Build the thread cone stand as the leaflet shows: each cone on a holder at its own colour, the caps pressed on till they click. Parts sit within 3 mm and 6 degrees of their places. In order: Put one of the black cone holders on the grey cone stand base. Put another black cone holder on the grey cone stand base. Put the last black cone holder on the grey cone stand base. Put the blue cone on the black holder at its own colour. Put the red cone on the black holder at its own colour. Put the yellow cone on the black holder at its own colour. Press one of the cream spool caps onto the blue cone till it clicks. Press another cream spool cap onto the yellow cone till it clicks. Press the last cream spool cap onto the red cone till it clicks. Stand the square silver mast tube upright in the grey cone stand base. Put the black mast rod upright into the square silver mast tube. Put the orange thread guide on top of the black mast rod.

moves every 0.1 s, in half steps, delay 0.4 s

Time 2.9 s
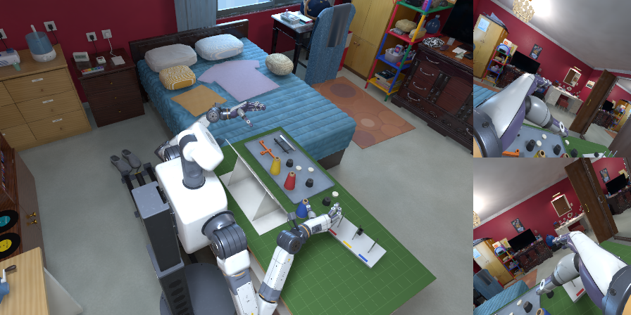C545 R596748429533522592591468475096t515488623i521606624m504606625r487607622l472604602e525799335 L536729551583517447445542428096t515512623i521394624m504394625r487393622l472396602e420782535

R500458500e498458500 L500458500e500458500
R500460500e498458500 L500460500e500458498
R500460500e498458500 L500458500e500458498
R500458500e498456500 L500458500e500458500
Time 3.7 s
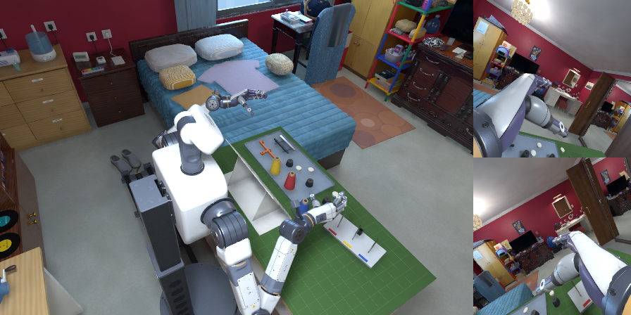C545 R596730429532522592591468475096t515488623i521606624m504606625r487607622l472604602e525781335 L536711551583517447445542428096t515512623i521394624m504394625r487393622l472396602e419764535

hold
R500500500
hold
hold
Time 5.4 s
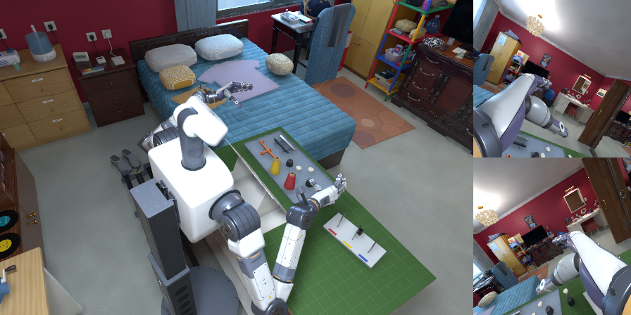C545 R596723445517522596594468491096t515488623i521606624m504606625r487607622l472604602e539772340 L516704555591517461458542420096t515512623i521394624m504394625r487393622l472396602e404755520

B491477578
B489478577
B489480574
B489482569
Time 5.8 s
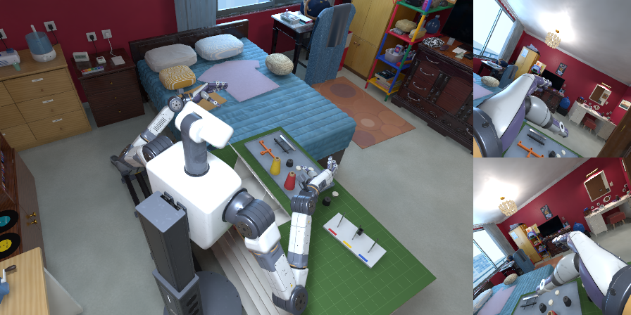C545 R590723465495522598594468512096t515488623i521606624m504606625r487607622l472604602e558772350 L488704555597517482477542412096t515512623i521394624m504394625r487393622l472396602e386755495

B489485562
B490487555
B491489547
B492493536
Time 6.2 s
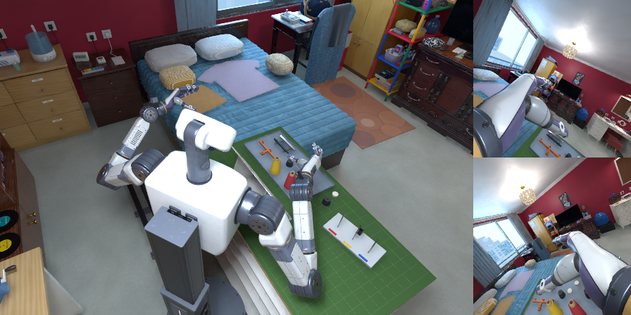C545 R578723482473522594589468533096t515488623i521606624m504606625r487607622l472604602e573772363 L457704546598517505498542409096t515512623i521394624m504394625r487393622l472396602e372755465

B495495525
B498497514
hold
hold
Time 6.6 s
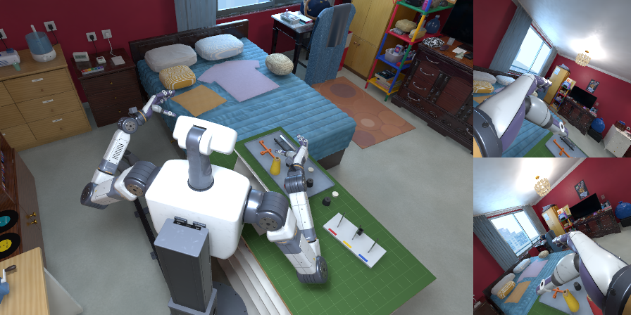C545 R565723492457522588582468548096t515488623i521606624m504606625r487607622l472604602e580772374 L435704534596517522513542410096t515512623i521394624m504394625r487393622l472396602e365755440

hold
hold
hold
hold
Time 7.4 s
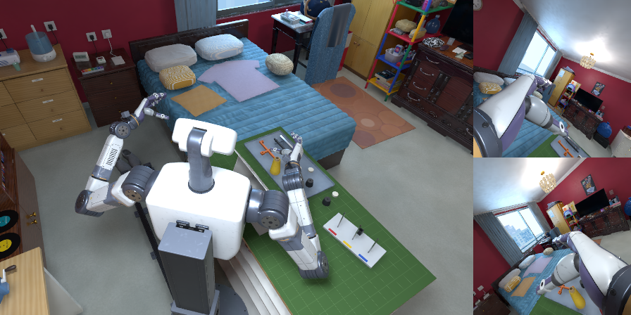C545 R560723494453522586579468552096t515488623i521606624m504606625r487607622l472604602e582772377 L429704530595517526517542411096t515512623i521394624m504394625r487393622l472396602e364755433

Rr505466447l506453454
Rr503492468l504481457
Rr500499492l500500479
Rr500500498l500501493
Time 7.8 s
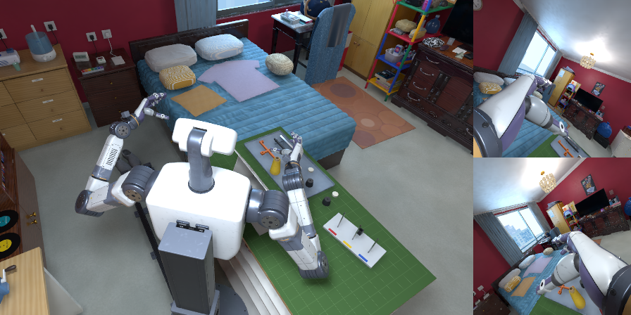C545 R560723494453522586579468552096t515488623i522605624m505606625r485574619l473586609e582772377 L429704530595517526518542411096t515512623i521394624m504394625r487393622l472396602e364755433

R510506498t500509501i501488501m500491500r499501497
R534522494498502500500t500512501i501485501m500488500l501500498
R557544490494504501500t500513501i500487500m500488500
R571564488486510502500t500512500i500490500m500488500
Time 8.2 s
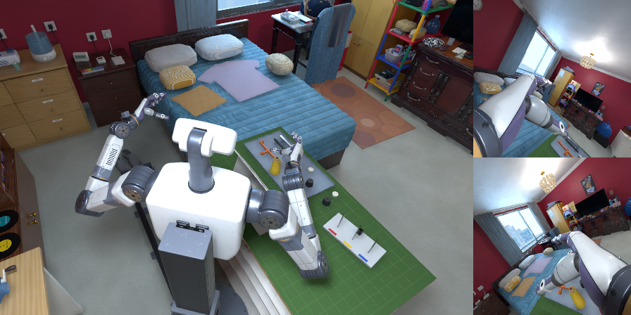C545 R560723494453522586579468552096t515488623i523606624m506606625r491540569l478539562e582772377 L429704530595517527518542411096t515512623i521394624m504394625r487393622l472396602e364755433

R575574489480514501500t500506500i500495500m500489500
R575580489478516502500t500505500i500495500m500495500e505482461
R575582489476518502500i500499500e506482466
R573582490474520502500t500513500i499494500m500496499r500500499l500500499
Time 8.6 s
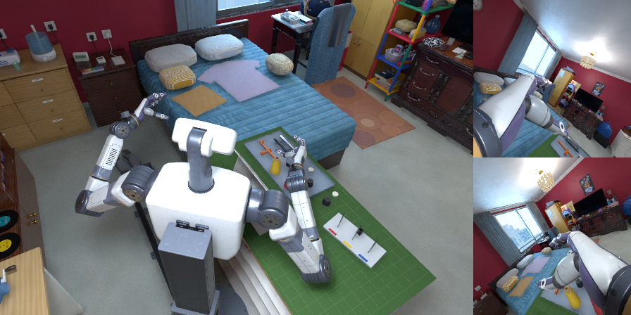C545 R567727493454523586580469551079t515499624i524591625m506595625r490541566l479539560e583769371 L429704530595517526518542411096t515512623i521394624m504394625r487393622l472396602e364755433

R571580490474518502500t500503500i500498500m500498500r500499500l500499500
R573584490474518502500t501513499i500493500m500492499r500500498l500500498
R573584490474518500500t500496500i500502500m501501501r500500501l500500501
R571582490474520500500i500503500e509494503
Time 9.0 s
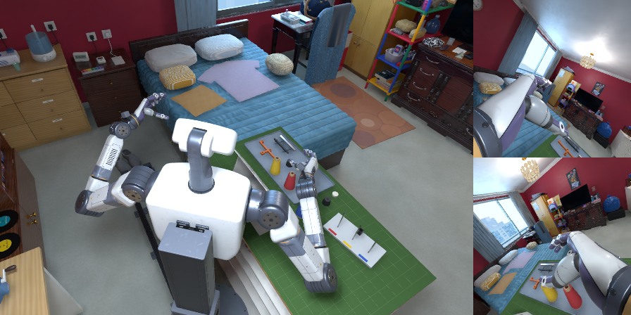C545 R583744491463536586586478546064t515506624i524585625m506586625r490541566l479539560e584765362 L429704530595517526518542411096t515512623i521394624m504394625r487393622l472396602e364755433

R572582492474520502500e512494508
R572584492474518502500m500501500
R568586493474518502500
R565590491474518502500
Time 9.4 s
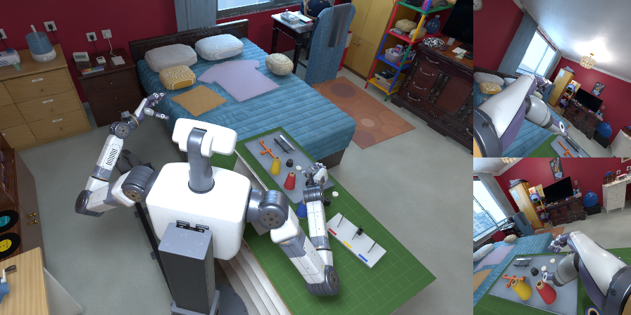C545 R598762488473551582592487538049t516516624i524580625m506581625r490540565l478539559e585764360 L429704530595517527518542411096t515512623i521394624m504394625r487393622l472396602e364755433

R563590491476518502500
R559588492478516500500e505508528
R554584493482512501500
R542570495490508500500
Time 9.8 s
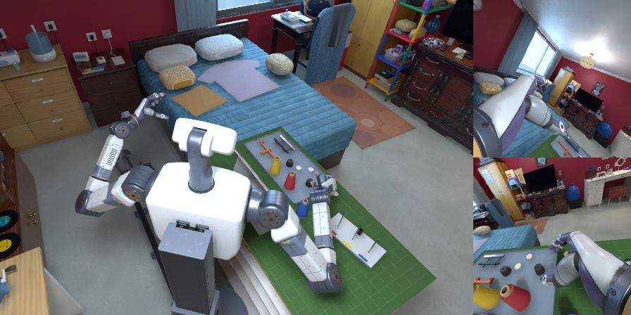C545 R613780486482565574596495527060t515510625i524584625m507584626r490540566l478539560e587763362 L429704530595517527518542411096t515512623i521394624m504394625r487393622l472396602e364755433

R528550495
R512524498
hold
R500500500498500500500
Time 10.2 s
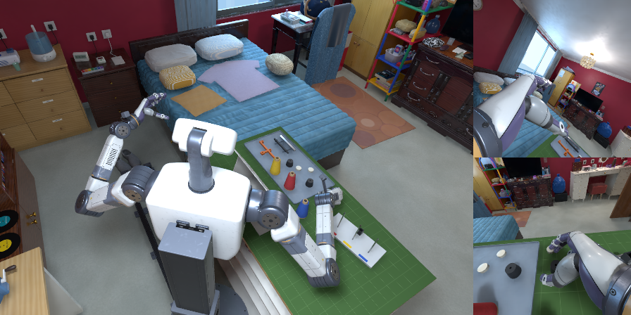C545 R626799484489575565598500517060t515510625i524584625m507584626r490540566l478539560e588765367 L429704530595517527518542411096t515512623i521394624m504394625r487393622l472396602e364755433

R500500500
hold
Rt500504500i500496500m500496500
R500512500t500505500i500495500m500495500
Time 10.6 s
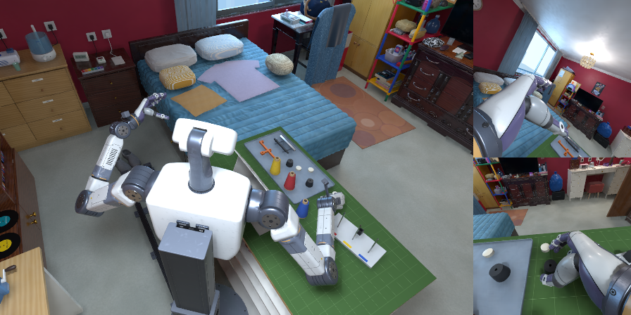C545 R630805484490576564599500516060t515510625i524584625m507584626r490540566l478539560e586766369 L429704530595517527518542411096t515512623i521394624m504394625r487393622l472396602e364755433

R500526498t500505500i500495500m500495500
R500536498500502500500t500504500i500495500m500494500
R500534500t500504500i500495500m500494500
R500528500t500504500i500495500m500494500
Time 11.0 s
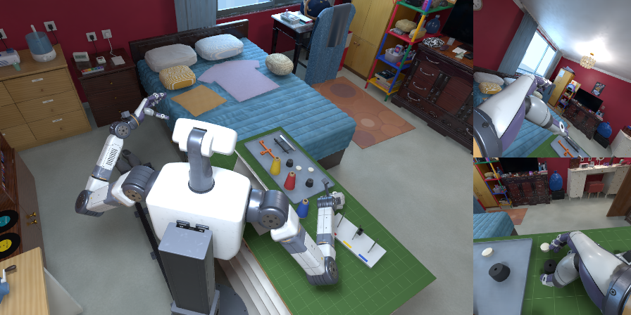C545 R630805484490577563599500516059t515510625i524584625m507584626r490540566l478539560e587766369 L429704530595517527518542411096t515512623i521394624m504394625r487393622l472396602e364755433

R500518500t500504500i500495500m500494500
Rt500504500i500495500m500494500
R500502500t500504500i500495500m500494500
Rt500501500i500495500m500499500
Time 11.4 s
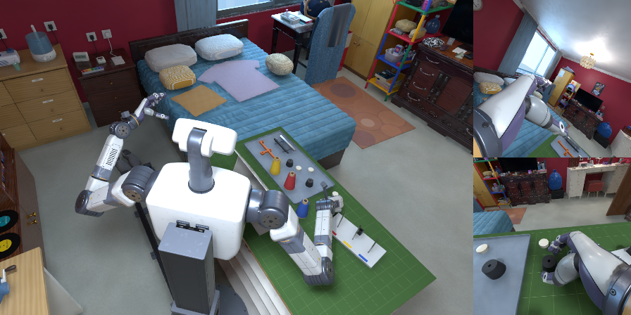C545 R630812483490577563599500515046t515516625i524577625m506576626r490540566l478539560e584769370 L429704530595517527518542411096t515512623i521394624m504394625r487393622l472396602e364755433

Rt500500499i500495500
Ri500495500m500500499
Rt500505500i500499500m500496499l501500499
Rt501513498i499497499m500493498r500500498l501500498
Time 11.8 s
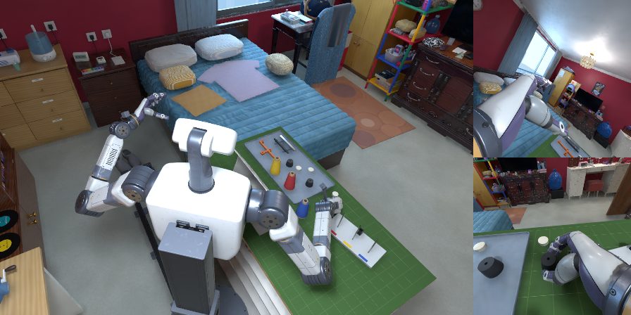C545 R630814483490577563599500515036t515519625i524571625m507570626r490540566l478539560e583769371 L429704530595517527518542411096t515512623i521394624m504394625r487393622l472396602e364755433

Rt501520496i499494498m499491497r500500497l501500497
Rt501521495i499491497m499490497
R500486500r500500497l501500497e511490494
R502452498t501518496r500500497
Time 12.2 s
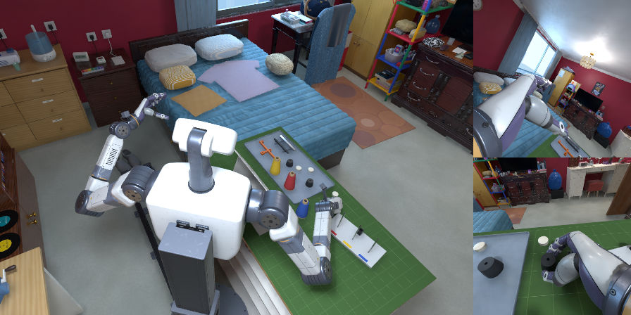C545 R630814483490577563599500515035t515518624i524567626m507569625r490540566l478539560e583770371 L429704530595517527518542411096t515512623i521394624m504394625r487393622l472396602e364755433

R505418493t501514498i499494499m500492498l501500498
R509398480r500500497l500500498
R516396463l500500498e541448454
R525406443t500516496i499493498m500492497r500501497l500500498e539438441
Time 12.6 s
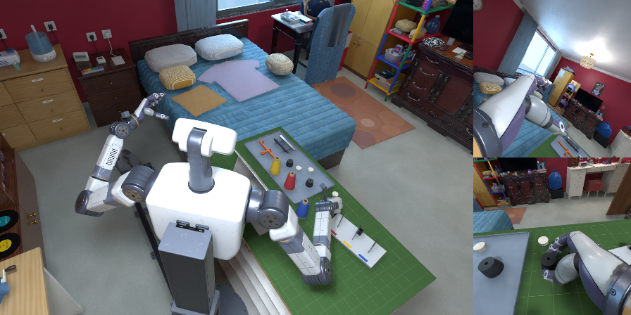C545 R630813483490577563599500515032t515521624i524567625m506568625r490540563l479539557e584769370 L429704530595517527518542411096t515512623i521394624m504394625r487393622l472396602e364755433

R534420427t500518496i499492498m500491497r500501497l500501498e528434428
R540438412t501520495i499491497m500490496
R543456405r500501498l500501499
R546472399l500501499
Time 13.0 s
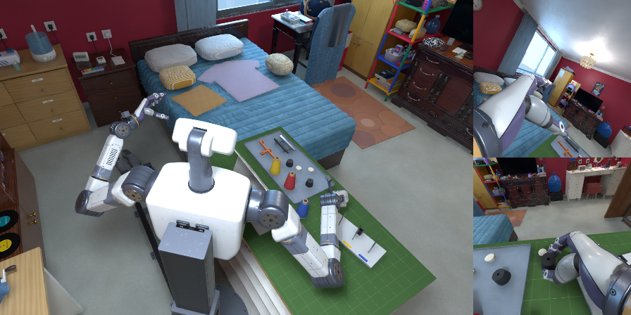C545 R632794479491577563599500515032t516521625i523567626m506568626r490540560l479539554e591761364 L429704530595517526518542411096t515512623i521394624m504394625r487393622l472396602e364755433

R547480397r500501499
R549486394
R549490394e458480442
R549490394r499502499l500501500e448506458
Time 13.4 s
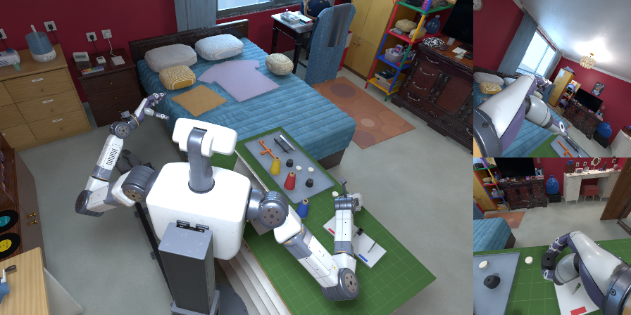C545 R639781462490577563599500515032t515521624i523567625m506568625r490541557l479540552e593749348 L429704530595517526518542411096t515512623i521394624m504394625r487393622l472396602e364755433

R547492395e445524473
R547494395e447534485
R543500405e459534495
R534508425e475520496
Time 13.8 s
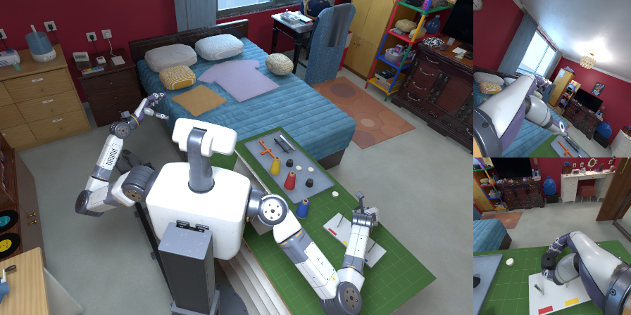C545 R649777440490577563599500515032t515521624i523567625m507568625r490542556l478541551e587741334 L429704530595517527518542411096t515512623i521394624m504394625r487393622l472396602e364755433

R522512452
R510508476500500500500
hold
hold
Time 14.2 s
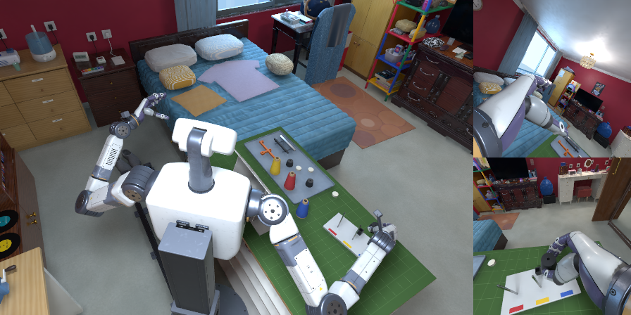C545 R659776418490577564599500515032t515521624i523567625m507568625r490543556l478542551e576747330 L429704530595517527518542411096t515512623i521394624m504394625r487393622l472396602e364755433

hold
hold
R502504502494500499500
R503508504489500498500
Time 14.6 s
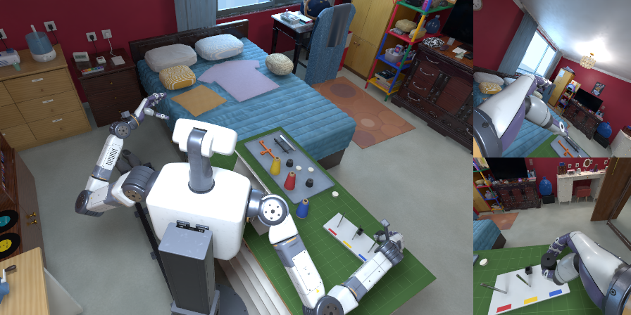C545 R662777412490576564599500515032t515521624i523567625m507568625r490543556l478542551e575747329 L429704530595517527518542411096t515512623i521394624m504394625r487393622l472396602e364755433

R501512504492500499500
R500518502496500501500
R500528500
R500540500
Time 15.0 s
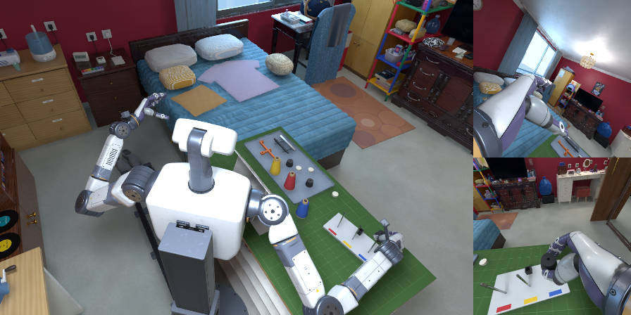C545 R662777412491577563599500515032t515521624i523567625m507568625r490543556l478542551e575747329 L429704530595517527518542411096t515512623i521394624m504394625r487393622l472396602e364755433

R500558500
R500574500
R500586500
R500586500
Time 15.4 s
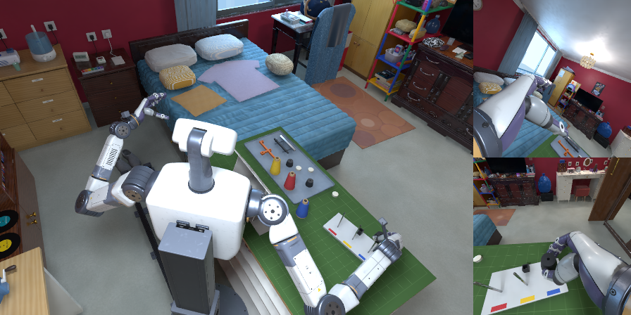C545 R662781412491580559599500515032t515521624i523567625m507568625r490543556l478542551e576747330 L429704530595517527518542411096t515512623i521394624m504394625r487393622l472396602e364755433

R500578500
R500562500
R500544500
R500528500e501504506
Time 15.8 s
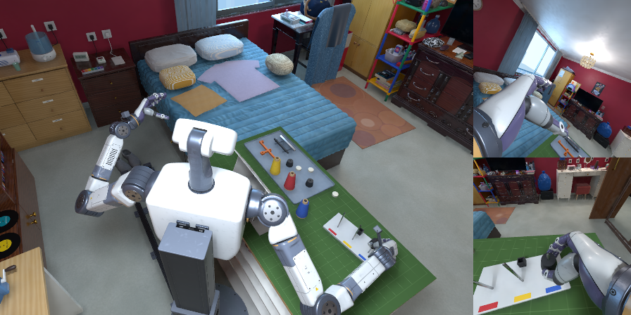C545 R662796412490580559599500515032t515521624i523567625m507568625r490543556l478542551e574752333 L429704530595517526518542411096t515512623i521394624m504394625r487393622l472396602e364755433

R498514500
R500504500
hold
hold
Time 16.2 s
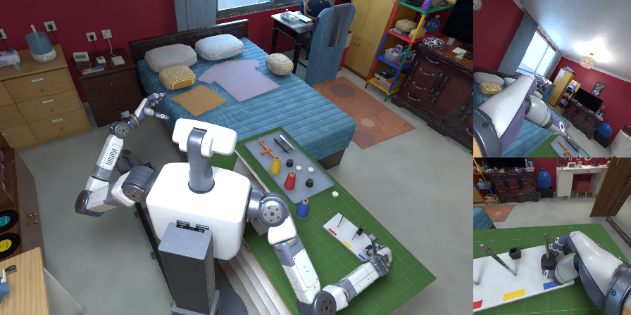C545 R662809412491580559599500515032t515521624i523567625m507568625r490543556l478542551e573757337 L429704530595517526517542411096t515512623i521394624m504394625r487393622l472396602e364755433

R500502500t500510498i500496499m500495498
Rt500501500i500500501m500499500
R500500500t500498500i500502500m500502500
R500498500t500496500i500504500m500504500
R500496500t500491500i500512500m500512500r500499502l500499501
R500488500t499487500i500516500m500516500r501496504l501498505
R496458501t499493500i500512500m500512500r500499505l500499503
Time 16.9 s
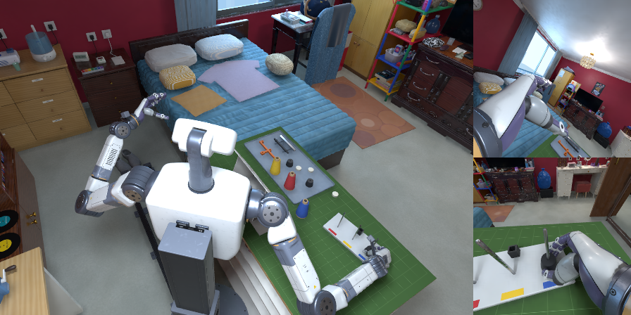C545 R662811412491580560599500515034t516519625i524568626m507569625r490543556l478542551e574757337 L429704530595517527518542411096t515512623i521394624m504394625r487393622l472396602e364755433

R490426504500498500500m500505500r500499503l501498505
R485402509500492500500r500501504l501499504
R482392513500488500500t500501500
R478392528502484500500r500501503
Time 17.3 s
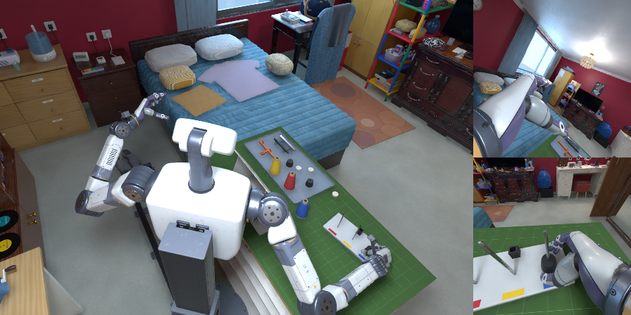C545 R662809412491580559599500515058t515509625i524581625m507582625r490541559l478540554e573756337 L429704530595517527518542411096t515512623i521394624m504394625r487393622l472396602e364755433

R471404545502482502500r500500502l500500502e520480497
R463426567502480502500e521502519
R458448584502480502500r500499501e527508528
R456474599502482502500r500499501e536506532
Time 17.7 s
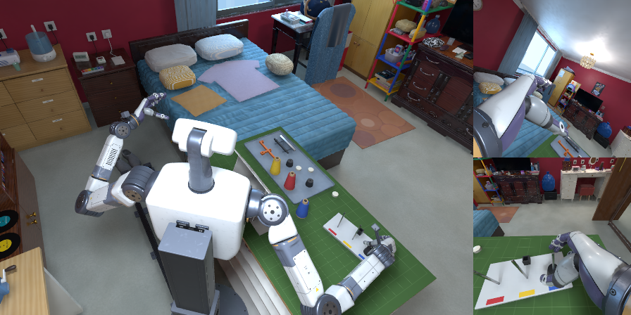C545 R659788414488580559598500521061t515509625i524584625m507585625r490541563l479539558e574750331 L429704530595517527518542411096t515512623i521394624m504394625r487393622l472396602e364755433

R454498601500482502500
R455514603500482500500
R456522601502482500500
R457526603502482502500
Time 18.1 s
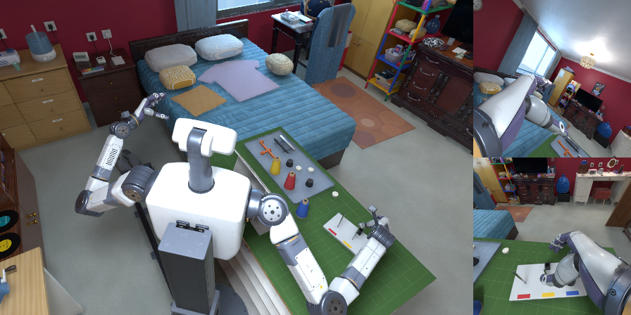C545 R650774429479579558594500534060t515509625i524584625m507585625r490541565l479539560e579748333 L429704530595517527518542411096t515512623i521394624m504394625r487393622l472396602e364755433

R458526600502482502500
R457528603502482500500
R457528603502482500500
R457528605502480500500
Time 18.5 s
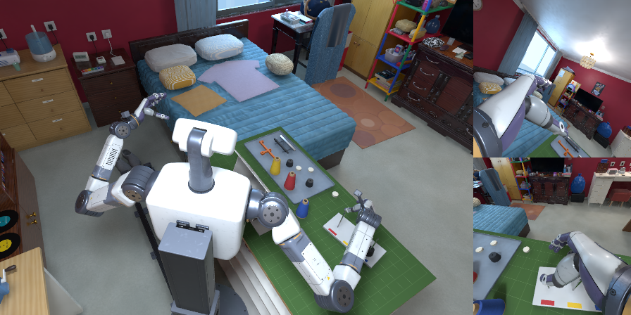C545 R641777451471579555589501546060t515509625i524584625m507585625r490540566l479539560e587750342 L429704530595517527518542411096t515512623i521394624m504394625r487393622l472396602e364755433

R459526602502482502500
R457528603502482502500
R456528601502482500500
R456532601502482500500
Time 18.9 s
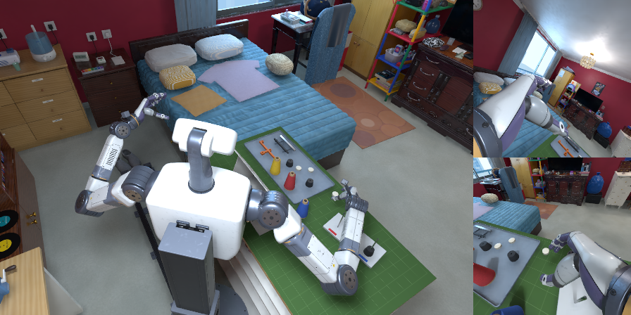C545 R631783472464578551582501557060t515509625i524584625m507585625r490540566l479539560e595752355 L429704530595517527518542411096t515512623i521394624m504394625r487393622l472396602e364755433

R458538600502484500500
R461546594502486502500
R463552583500488502500
R474556559
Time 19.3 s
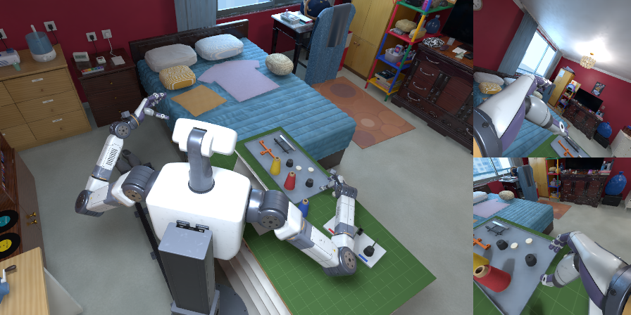C545 R622789493457577546573500568060t515509625i524584625m507585625r490540566l479539560e600755373 L429704530595517527517542411096t515512623i521394624m504394625r487393622l472396602e364755433

R485550533
R494534511
hold
R500500498502500498500
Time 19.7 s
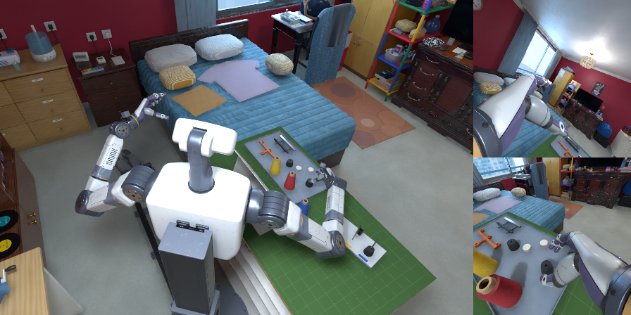C545 R614799512451577542566501575060t515509625i524584625m507585625r490540566l479539560e597760392 L429704530595517527518542411096t515512623i521394624m504394625r487393622l472396602e364755433

hold
R500500500500500500500
R502508500t500504500i500495500m500495500
R502522500
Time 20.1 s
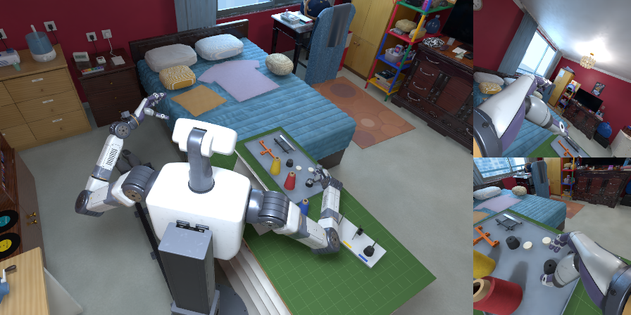C545 R613804514452577542566500575060t515509625i524584625m507585625r490540566l479539560e594763397 L429704530595517527518542411096t515512623i521394624m504394625r487393622l472396602e364755433

R500534498t500504500i500495500m500495500
R498536500t500504500i500495500m500495500
R498532500t500504500i500495500m500495500
R500522500t500504500i500495500m500494500
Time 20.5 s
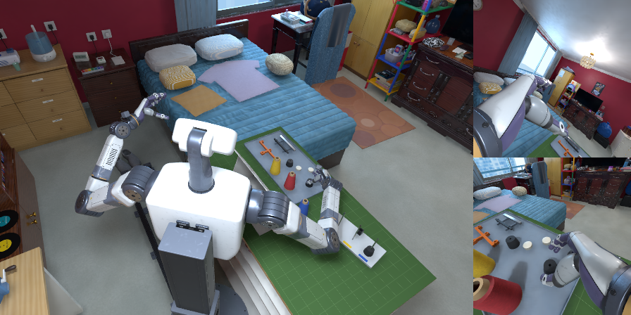C545 R613805514452577542566500575056t515511625i524582625m507582626r490540566l479539560e594763397 L429704530595517527518542411096t515512623i521394624m504394625r487393622l472396602e364755433

R500512500t500504500i500495500m500494500
Rt500504500i500495500m500494500
Rt500504500i500495500m500494500
Rt500505500i500495500m500494500
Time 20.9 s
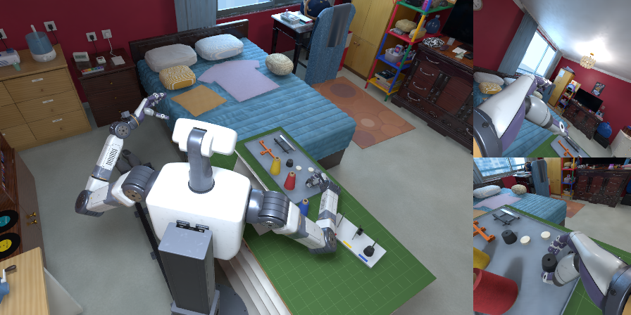C545 R613812514452577542566500575045t515516625i524575625m507576626r490540566l479539560e592765398 L429704530595517527518542411096t515512623i521394624m504394625r487393622l472396602e364755433

Rt500500499i500495500m500499500
Ri500495500
Rt500505499i500499499m499496498
Rt501514498i499497499m499493498r500500499l500500498
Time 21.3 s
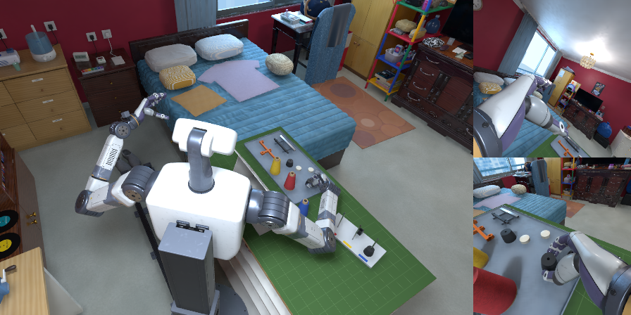C545 R613813514452577543566500575036t515519625i524569625m507570626r490540566l479539560e592765399 L429704530595517527518542411096t515512623i521394624m504394625r487393622l472396602e364755433

Rt501515498r500500497l501500497
R502494498t501515498i499495499m500493498
R506468485500502500500i499494498m500492497r500500497l501501497
R511436472500508500500i499493498m500491497r500500497
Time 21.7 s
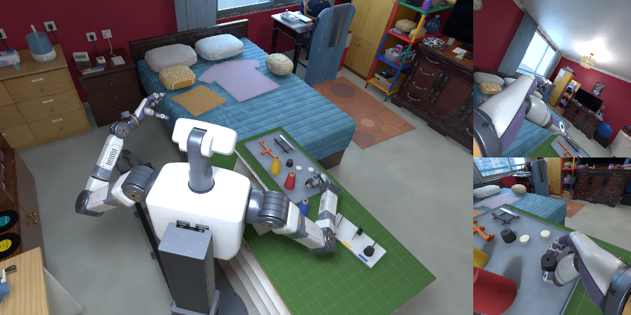C545 R613813514452577542566500575034t515518624i524567625m506568625r490540566l479539560e592765399 L429704530595517527518542411096t515512623i521394624m504394625r487393622l472396602e364755433

R517414455500524500500l500500498
R519410442500540500500t500516497r500500497l500500498
R521414432500550500500t501518496i499493498m500491497l500500498
R525422423500554502500t501520496i499492498m500490497r500501497l500501498
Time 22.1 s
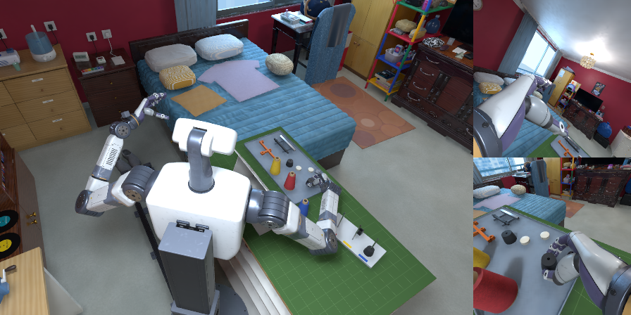C545 R614809512452577543567500574033t515520624i523567625m506569626r490540562l479540556e593765397 L429704531595517526518542411096t515512623i521394624m504394625r487393622l472396602e364755433

R528434416500556502500t501520495l500501498
R531446409500556500500l500501498
R534458403500556500500m499489496r499501498
R536470401500556500500
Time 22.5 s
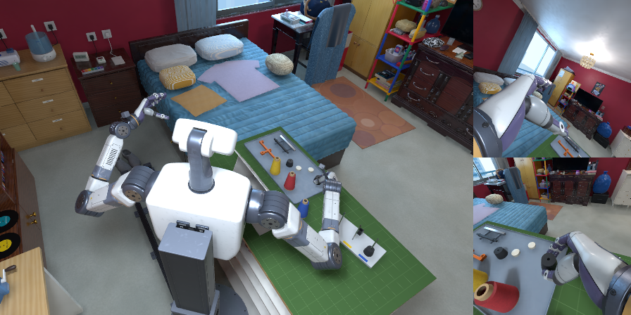C545 R619791500467577555585500552032t515520624i523567625m507568625r490540559l479540554e593764382 L429704530595517526518542411096t515512623i521394624m504394625r487393622l472396602e364755433

R535482399498554500500
R537490398498554500500
R537494396498556500500
R535494399500556502500e454518492
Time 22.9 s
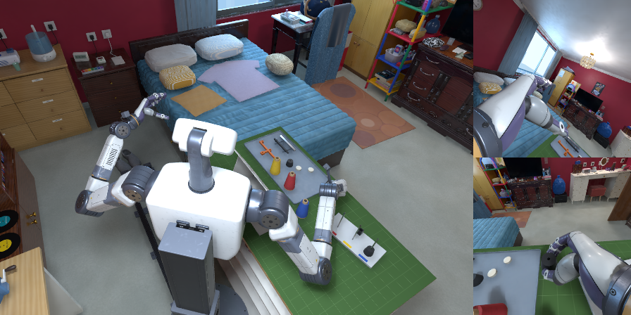C545 R626780481491576564599500514032t515521624i524567625m506569626r490542557l478541552e582770372 L429704530595517526518542411096t515512623i521394624m504394625r487393622l472396602e364755433

R537496396500558502500e461514495
R537498398498556500500e467512499
R538500402498550500500e473510498
R535502409498540502500e481506493
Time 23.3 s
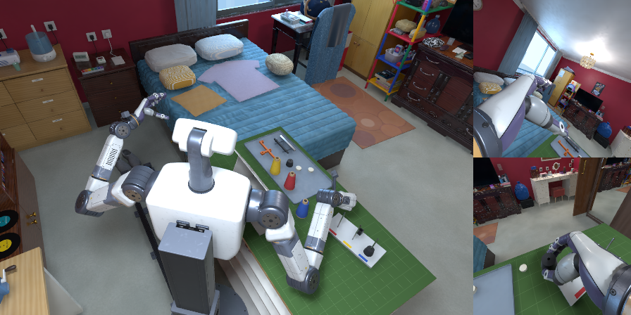C545 R635777459517576563597500475032t515521624i523567625m506568626r490542556l478541551e571775367 L429704530595517527518542411096t515512623i521394624m504394625r487393622l472396602e364755433

R530510424498526502500e483502485
R521514444498512500500e484498478
R511512470e491498483
R504504489500502500500e497498494
